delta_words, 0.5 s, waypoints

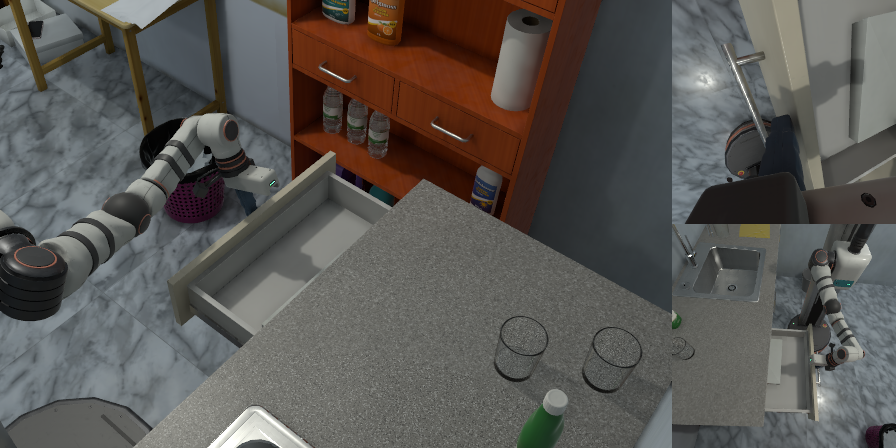R -155 1186 1132, 28 94 -20, 76 -35 -55, 0. Camera 2035, 2 73 68, 100 -2 0

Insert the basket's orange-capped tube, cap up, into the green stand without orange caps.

R right 60 down 6 near 52 tipnear 11 ccw 5 tipright 17
